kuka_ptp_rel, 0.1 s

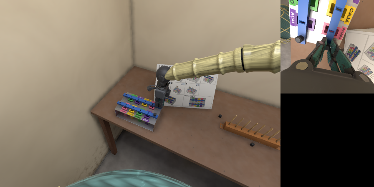R joints 108 9 55 98 106 57 -8, 689 121 131, 0 1 -100, 100 -6 0, 13. Torso joints 728. Base. Camera 127 30 779, 66 26 -71, 37 -93 0

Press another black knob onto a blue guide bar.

PTP_REL {A1 -0.05, A2 -0.03, A3 -0.02, A4 -0.09, A5 -0.02, A6 0.00, A7 -0.05}
GRIP(7.4)
